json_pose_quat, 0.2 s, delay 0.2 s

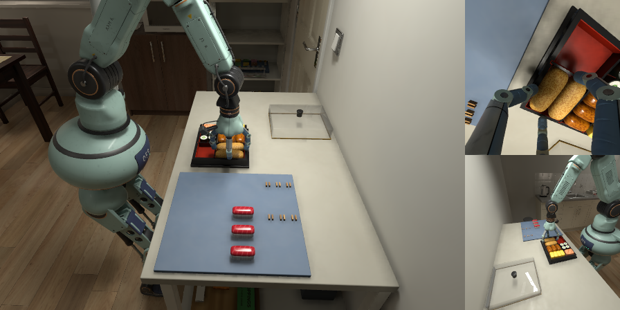R 391 -68 50, 0 0 -100, 0 100 0, 80, tips 0 -17 147, 54 32 147, -55 32 147. Base. Camera 424 -834 641, -2 79 -62, 100 3 0
{"arm": {"position": [0.391, -0.068, 0.050], "rotation": [0.001, -0.001, -1.000, -0.001], "gripper": 0.080, "thumb": [0.000, -0.017, 0.147], "index": [0.054, 0.032, 0.147], "middle": [-0.055, 0.032, 0.147]}, "base": [0.000, 0.000, 0.000]}

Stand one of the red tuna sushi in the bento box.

{"arm": {"position": [0.391, -0.068, 0.055], "gripper": 0.081, "thumb": [0.000, -0.019, 0.147], "middle": [-0.054, 0.032, 0.147]}}
